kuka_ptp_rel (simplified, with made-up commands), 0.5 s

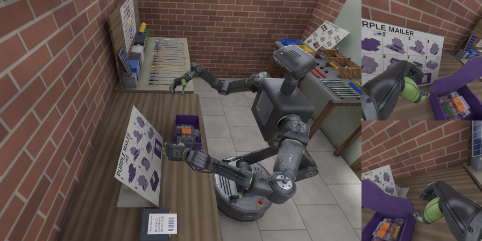R joints 39 38 -6 96 73 -70 44, 576 -223 181, 11 83 -55, 99 -12 2, 40, tips 15 19 124, 21 74 125, 4 75 125, -12 75 122, -28 77 109. L joints 87 60 -84 86 120 -38 28, 591 212 182, -1 -80 -60, -100 1 1, 40, tips 15 -19 125, 21 -75 125, 4 -74 125, -12 -75 122, -28 -77 109. Torso joints 305. Base. Camera 595 815 905, -4 -73 -68, -100 1 4

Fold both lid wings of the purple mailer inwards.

R: PTP_REL {A1 6.73, A2 -1.54, A3 -3.63, A4 -7.67, A5 3.05, A6 -3.90, A7 -7.41}
L: GRIP(40.3)
